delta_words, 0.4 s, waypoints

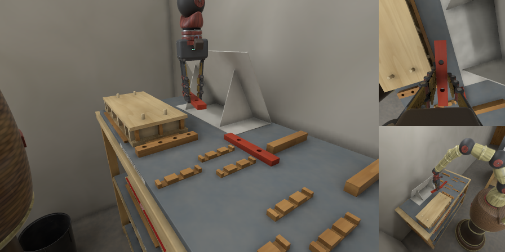R 8 175 695, 0 100 0, 96 0 27, 29. Base. Camera 321, -1 38 92, 100 3 0

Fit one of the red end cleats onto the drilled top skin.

R left 48 up 1 near 13 cw 26 close 29 B500500500
